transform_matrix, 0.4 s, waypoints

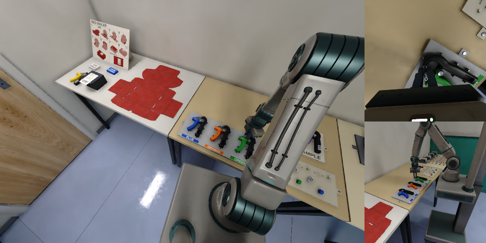R 455 -89 856, 0 -2 -100, -92 -40 1, 10. Base. Camera -9 170 1563, 53 16 -84, 29 -96 0
matrix: 0.396 -0.918 -0.001 0.455 -0.918 -0.396 -0.017 -0.089 0.015 0.008 -1.000 0.856; gripper: 0.010
base: 0.000 0.000 0.000

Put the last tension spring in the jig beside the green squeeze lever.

matrix: 0.397 -0.918 -0.001 0.455 -0.918 -0.397 -0.017 -0.089 0.015 0.008 -1.000 0.852; gripper: 0.000
